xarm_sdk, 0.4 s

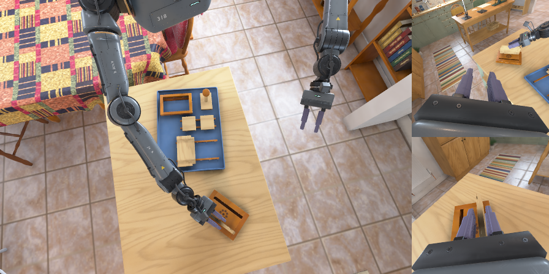R 810 -228 101, 77 36 -53, 42 -91 0, 24. L 675 195 338, 67 -58 -46, -74 -58 -34, 34. Base. Camera 738 -250 1079, -27 15 -95, 48 88 0
right.set_servo_cartesian([809.5, -227.8, 101.0, 179.9, -58.1, 25.1])
right.set_gripper_position(219)
left.set_servo_cartesian([674.9, 194.6, 338.1, -143.5, -54.8, -83.3])
left.set_gripper_position(308)
base.move(0.0, 0.0, 0.0)

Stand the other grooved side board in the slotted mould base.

right.set_servo_cartesian([803.6, -230.7, 130.7, 179.9, -58.1, 25.1])
base.move(0.0, 0.1, 0.0)
